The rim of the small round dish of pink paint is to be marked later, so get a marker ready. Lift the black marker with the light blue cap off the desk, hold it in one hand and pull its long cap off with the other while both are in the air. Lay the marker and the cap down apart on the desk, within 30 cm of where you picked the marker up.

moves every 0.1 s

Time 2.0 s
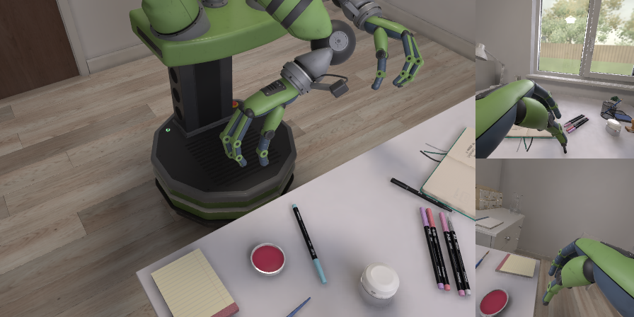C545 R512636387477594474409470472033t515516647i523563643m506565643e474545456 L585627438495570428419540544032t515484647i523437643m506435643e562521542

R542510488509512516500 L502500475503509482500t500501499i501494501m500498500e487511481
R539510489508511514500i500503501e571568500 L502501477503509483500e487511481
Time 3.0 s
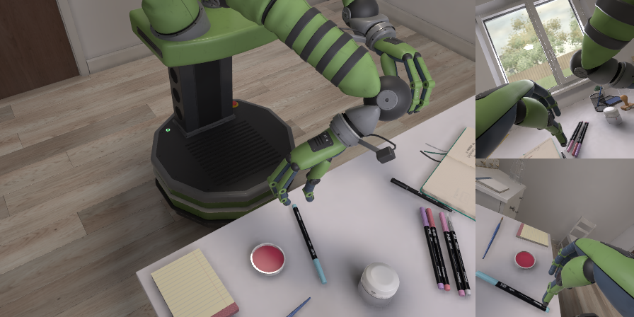C545 R534658382489599498403489479036t515515647i523566644m506566644e498577451 L587629417514575436462564567035t515484647i523434644m506434643e553531528

R504538498503500479500 L502501478503509484500
R501530499502500483500 L501501484502507488500
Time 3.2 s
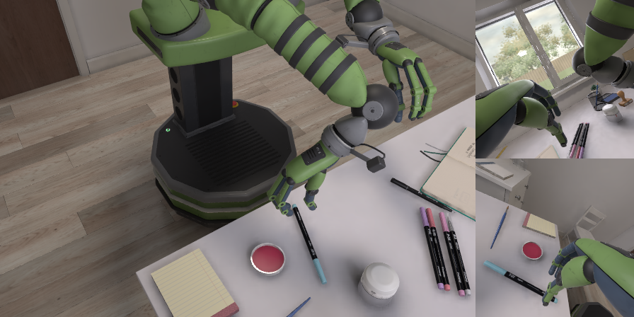C545 R535665381501600500402501479036t515515647i523566644m506566644e494577448 L588630413518575437472566570035t515484647i523434644m506434643e552533526

R500519501501500489500 L500500491501504492500
R499509501500500494500 L500499496
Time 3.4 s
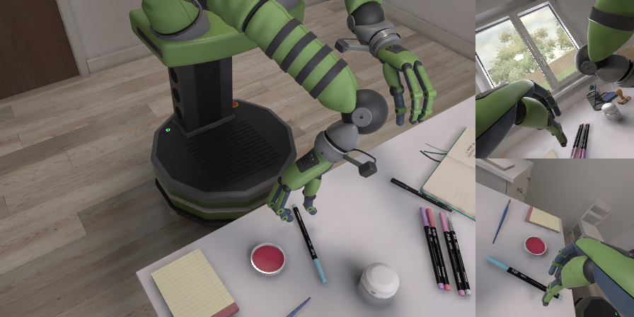C545 R536668381507600500402507479036t515515647i523566644m506566644e490576447 L588630411520575437476566571035t515484647i523434644m506434643e551534524

L500499499
hold
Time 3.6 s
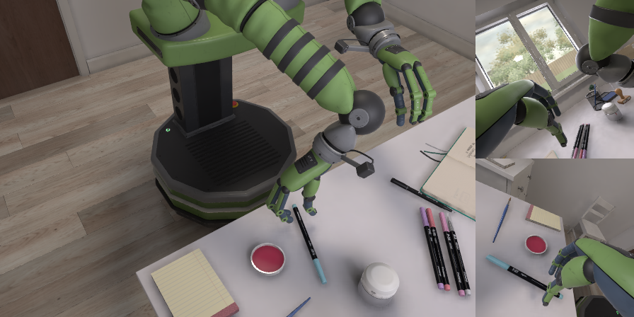C545 R536669381508600500403508479036t515515647i523566644m506566644e489576446 L588630411520575437477566571035t515484647i523434644m506434643e551534524

R500499501
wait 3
L500498502
R500498502
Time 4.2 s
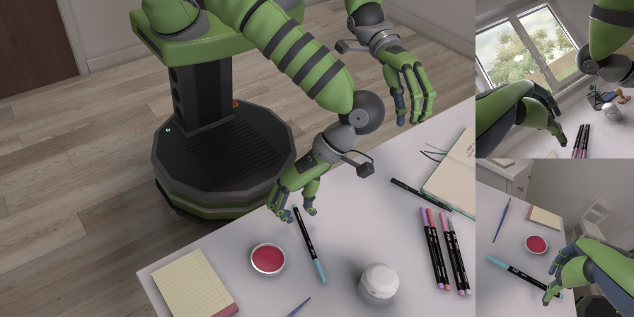C545 R536669381508600500403508479036t515515647i523566644m506566644e489576446 L588630411520575437477566571035t515484647i523434644m506434643e551535524

hold
hold
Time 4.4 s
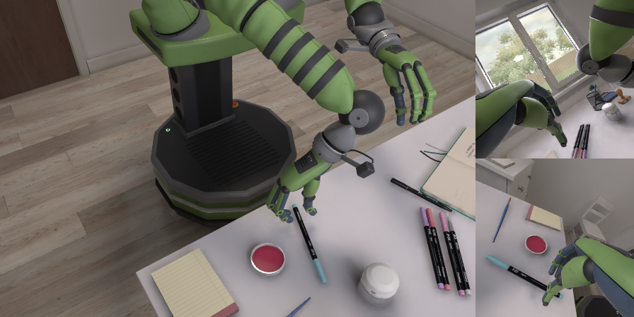C545 R536669381508600500403508479036t515515647i523566644m506566644e489576446 L588630411520575437477566571035t515484647i523434644m506434643e551534524

hold
hold
R500501501
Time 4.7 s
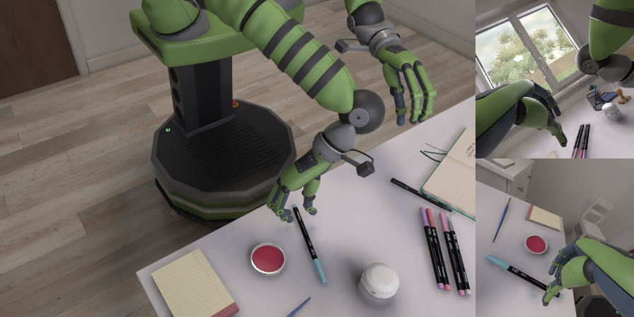C545 R536668381508600500403508479036t515515647i523566644m506566644e489576446 L588630411520575437477566571035t515484647i523434644m506434643e551534524

R500503501t500501500i500499500m500499500
R500505501i500497499
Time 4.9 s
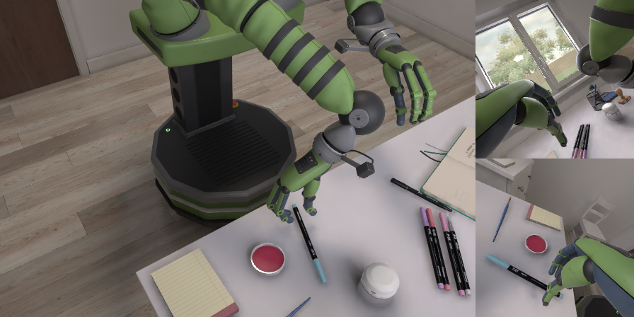C545 R536669381508600500403508479035t515515647i523566644m506566644e489576446 L588630411520575437477566571035t515484647i523434644m506434643e551534524

R500505501t500506500i500495498m500498499
R500505501t500502500i500499500m500499500
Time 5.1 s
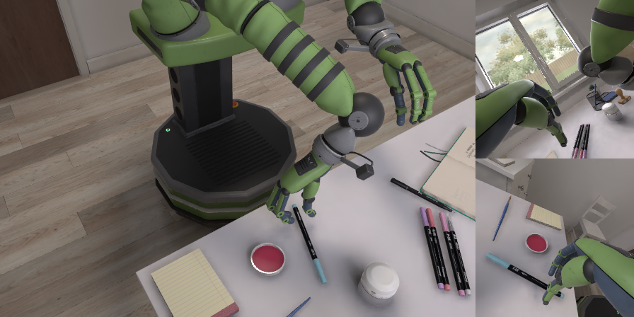C545 R536670381508600500403508479031t515518647i523562643m506565643e489577446 L588630411520575437477566571035t515484647i523434644m506434643e551534524

R500504501t500503500i500498500m500498500
R500504500i500500501
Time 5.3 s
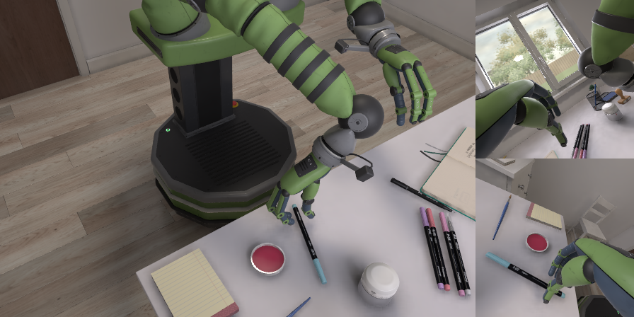C545 R536671381508600500403508479030t515519647i523563643m506564643e490577446 L588630411520575437477566571035t515484647i523434644m506434643e551534524

R500504500t500502500i500499500m500499500
R500505500t500508500i499496499m500498499
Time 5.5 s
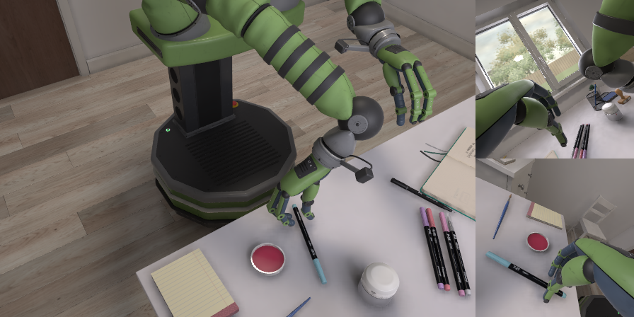C545 R536672381508600500403508479028t515520647i523562644m506563643e490578446 L588630411520575437477566571035t515484647i523434644m506434643e551534524

R500506501t500499499i500501500m500501500
R500507501t500505500i500496499m500498500
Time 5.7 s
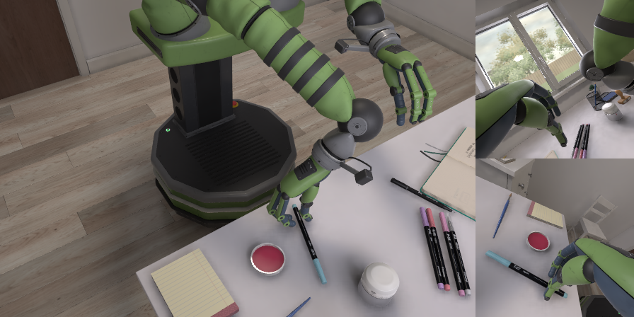C545 R536673381508600500403508479025t515522647i523561643m506563643e490579446 L588630411520575437477566571035t515484647i523434644m506434643e551534524

R500507501t500498500i501500501m500499501
R500507501t500504500i500499500m500499500
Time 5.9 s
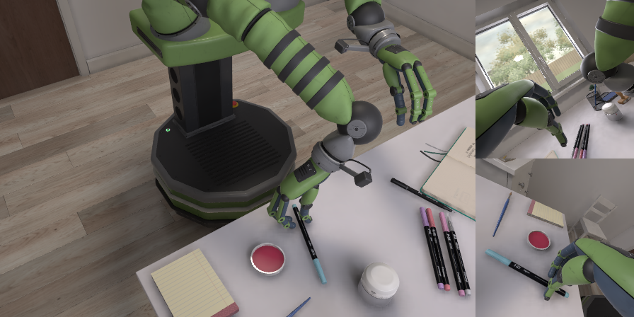C545 R536675381508600500403508479023t515523647i523559643m506562644e490579446 L588630411520575437477566571035t515484647i523434644m506434643e551534524

R500506501t500498500i500501501m500499500
R500499501
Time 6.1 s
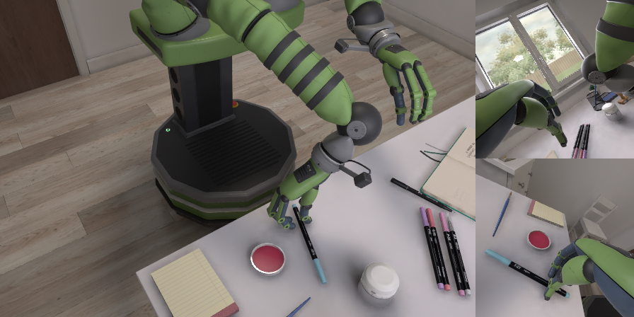C545 R536675381508600500403508479022t515523647i523559643m506561643e490580446 L588630411520575437477566571035t515484647i523434644m506434643e551534524

Rm500499501
Rt500498500i500502501
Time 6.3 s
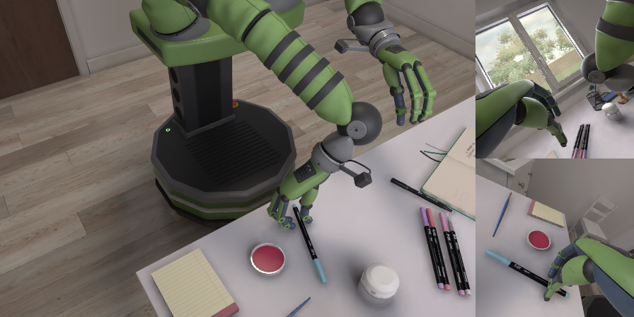C545 R536675381508600500403508479023t515522647i523559643m506560644e490580446 L588630411520575437477566571035t515484647i523434644m506434643e551534524

hold
Ri501502501
Ri501502501
Rt500501500
R500502501i500502501
R500504501t500502500i500498501m500497500
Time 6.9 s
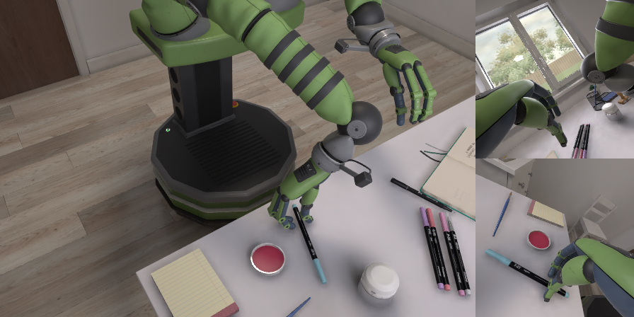C545 R536675381508600500403508479024t515521647i523560644m506560644e490580446 L588630411520575437477566571035t515484647i523434644m506434643e551534524

Rt500504500i500495500m500495500
R500504502t500504500i500495500m500495500
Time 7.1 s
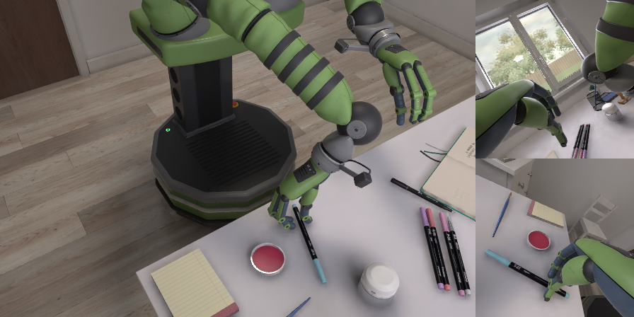C545 R536675381508600500402507479020t515522647i523558644m506558644e490580446 L588630411520575437477566571035t515484647i523434644m506434643e551534524

Rt500504500i500495500m500495500
Rt500504499i500496500m500495500
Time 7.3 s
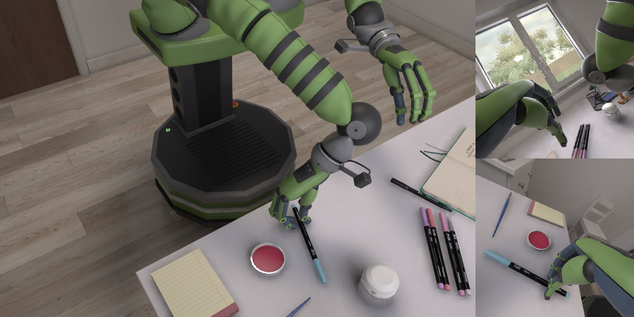C545 R536675381508600500402507479015t515524647i523554643m506554644e490580446 L588630411520575437477566571035t515484647i523434644m506434643e551534524

Rt500504499i500496500m500495500
Rt500505499i500496500m500495500
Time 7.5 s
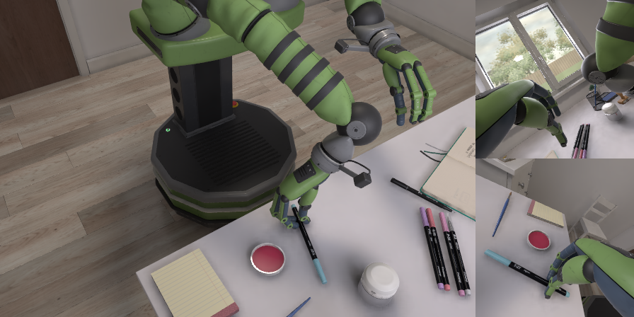C545 R536675381508600500402508479010t515527646i523552643m506552644e490580446 L588630411520575437477566571035t515484647i523434644m506434643e551534524

Rt500501500i500501500m501500500
Rt500507500i499498499m500499499
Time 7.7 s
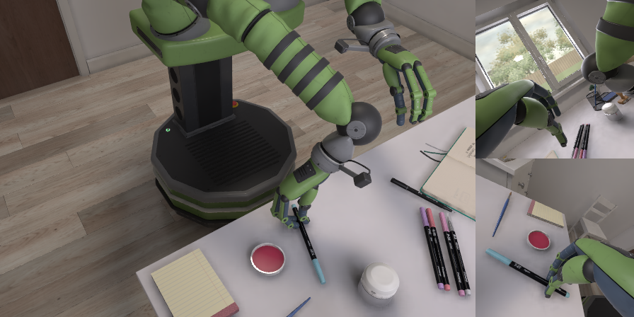C545 R536675381508600500403508479009t515527646i523551643m506551644e490580446 L588630411520575437477566571035t515484647i523434644m506434643e551534524

Rt500514500i498494497m500497498
Rt501519499i498491496m499495497
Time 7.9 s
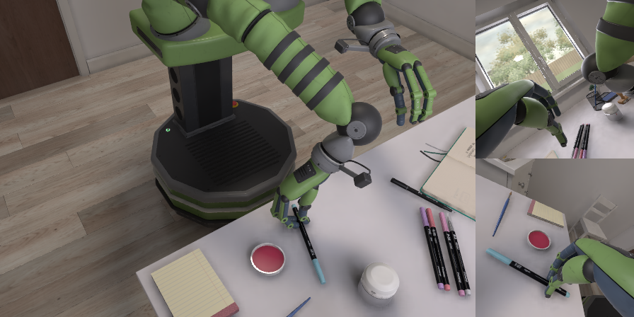C545 R536675381508600500403508479009t515528646i523551643m506551643e490580446 L588630411520575437477566571035t515484647i523434644m506434643e551534524

Rt501518499m500495498
hold
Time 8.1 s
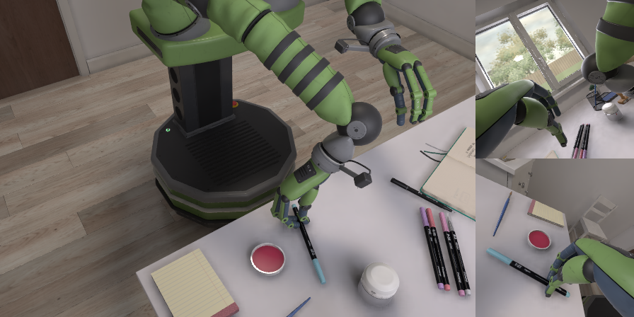C545 R536675381508600500403508479007t515528646i522551643m506551643e490580446 L588630411520575437477566571035t515484647i523434644m506434643e551534524

Rm500495498
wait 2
R499499501 L499500501
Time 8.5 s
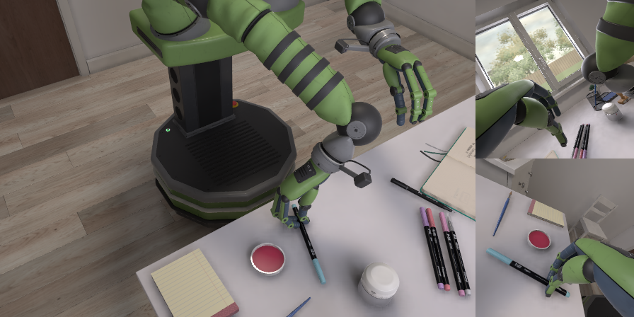C545 R536675381508600500403508479007t515529646i522551643m506551643e490580446 L588630411520575437477566571035t515484647i523434644m506434643e551534524

R499494501 L497501500
R499487501 L495502499
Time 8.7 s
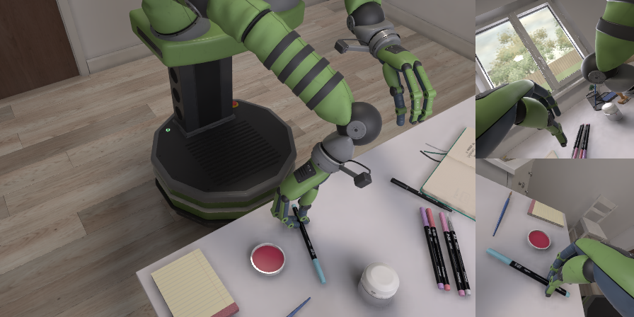C545 R536675381508600500403508479007t515529646i522551643m506551643e490580446 L588630411520575437477566571035t515484647i523434644m506434643e551535524

R500480501 L492503499
R500470502499498501500 L491504498
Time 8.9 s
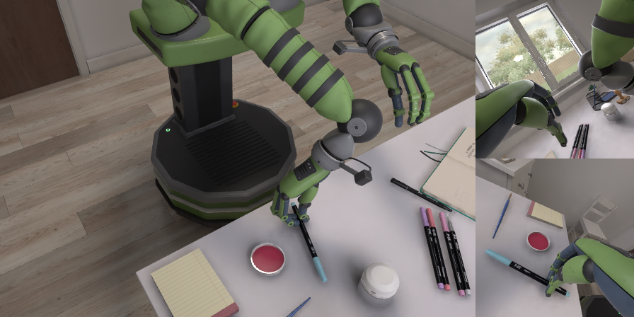C545 R536672381508600500403508479007t515529646i522551643m506551643e489578446 L587631410520575437477566571035t515484647i523434644m506434643e550535523

R500466503498494501500 L490506498
R499469503497489502500 L490506498
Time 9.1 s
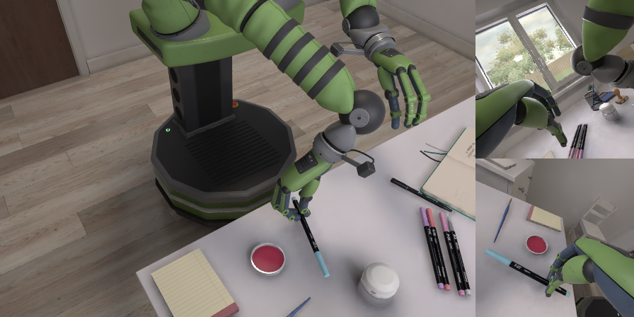C545 R536667381507600499403507477007t515529646i522551643m506551643e489575447 L585632410520575437477566571035t515484647i523434644m506434643e549536523

R498478504496484503500 L489506498
R497487505495480504500 L489506498
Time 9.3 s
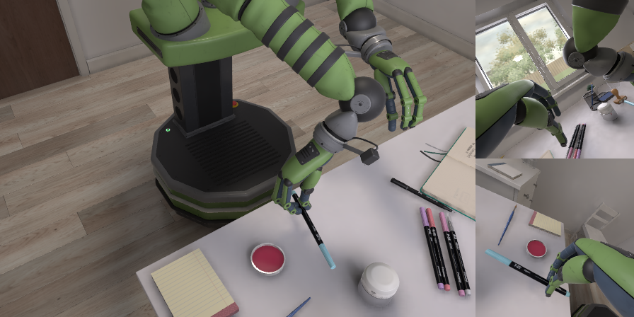C545 R536663382506600498405505469007t515529646i522551643m506551643e487570447 L584633409520575437477566571035t515484647i523434644m506434643e548536522

R498492505494478504500 L489507497
R498494505493477504500 L489506498
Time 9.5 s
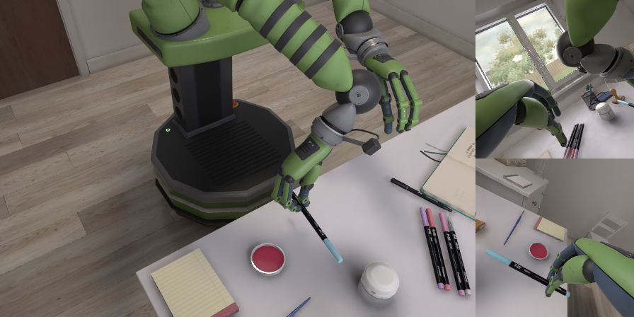C545 R535661382504600496409502458007t515529646i522551643m506551643e485565449 L582634409520575437477566571035t515484647i523434644m506434643e547537521

R498494505493477504500 L489506498
R497494505493477504500 L489506498
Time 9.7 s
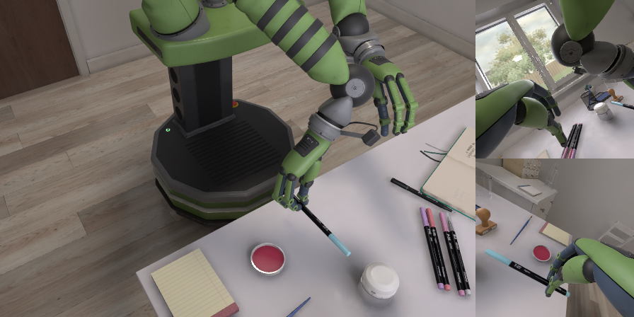C545 R535661382503600492416498446007t515529646i522551643m506551643e484561450 L580635408520575437477566571035t515484647i523434644m506434643e545538520

R497494505493478504500 L489506498
R497494504493478504500 L490506497
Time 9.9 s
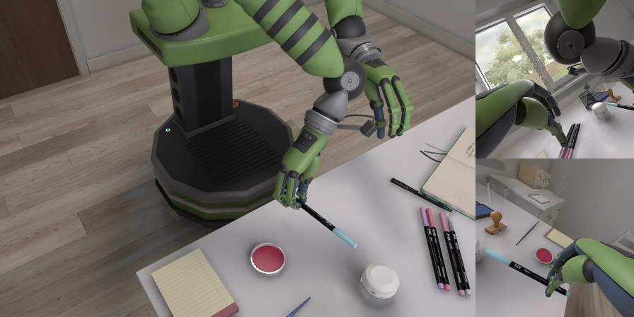C545 R534660383502599488424494436007t515529646i522551643m506551643e482557451 L578636408520575437477566571035t515484647i523434644m506434643e544539520

R497495504493478504500 L490506497
R497494505494477504500 L489506497
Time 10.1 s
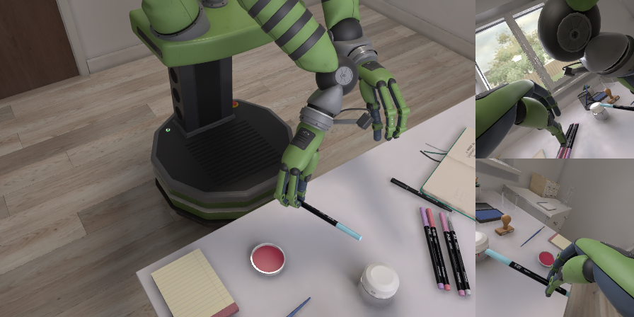C545 R534659383501599485432490427007t515529646i522551643m506551643e480554452 L577637407520575437477566571035t515484647i523434644m506434643e543540519

R497494505494477504500 L489506498
R496494505494477504500 L489505498
